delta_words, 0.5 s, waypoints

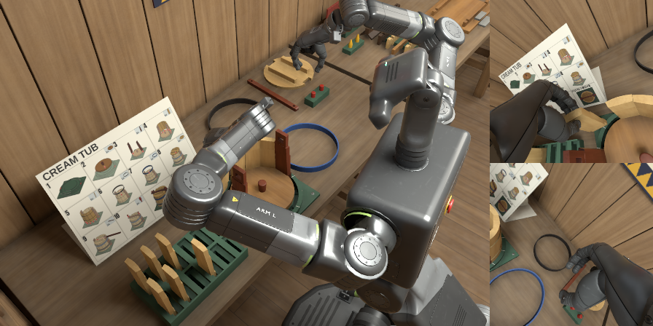R 152 844 1128, 0 100 0, -92 0 38, 40, tips 15 20 124, 24 74 126, 6 74 125, -10 40 66, -22 39 59. L -99 942 865, -5 100 3, 89 6 -45, 10, tips 15 -33 124, 24 -57 125, 6 -58 125, -10 -43 56, -22 -42 51. Base. Camera 1146, -3 74 67, 100 4 0

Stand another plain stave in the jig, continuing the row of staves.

R right 0 tipaway 0t500499500r500500500l501500500 L right 15 down 2 away 27 ccw 15 close 10t501490497i499506498m499505498r500500500l501500500 B500500500
